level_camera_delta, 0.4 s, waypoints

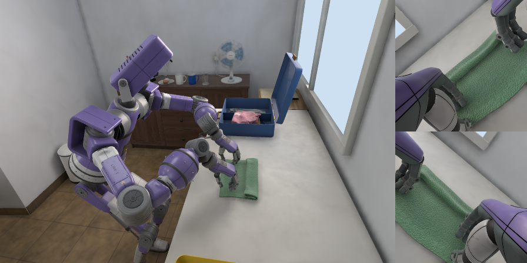R 68 657 708, -1 100 0, 100 1 -4, 21, tips 15 29 124, 21 65 125, 4 65 126, -13 66 121. L 98 670 868, -1 100 0, -93 -1 36, 21, tips 15 -29 124, 21 -65 125, 4 -66 126, -12 -66 121. Base. Camera 690, -4 49 87, 100 7 0

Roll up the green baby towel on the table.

R500500500500500500501t500499500i500500500m500500500r500500500 L500503500500500500501t500501501i500500500m500500499r500500500 B500500500
